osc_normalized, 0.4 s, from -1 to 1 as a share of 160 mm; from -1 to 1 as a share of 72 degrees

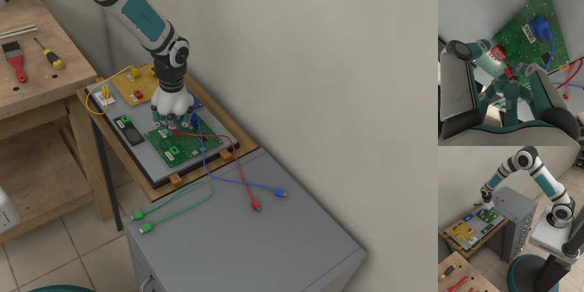R 599 10 74, -1 -5 -100, -20 -98 5, 55, tips 0 -66 147, 12 -2 145, -9 -15 108, 14 -19 85, -11 -1 145. Base. Camera 124 -575 853, 50 44 -74, 71 -70 6

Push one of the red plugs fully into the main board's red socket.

[0.012, 0.067, -0.038, -0.038, 0.012, -0.024, 0.29, 0.000, 0.000, 0.000, 0.000, 0.000, 0.000, 0.000, 0.000, 0.000, 0.000, 0.000, 0.000, 0.000, 0.000, 0.000, 0.000, 0.000, 0.000]
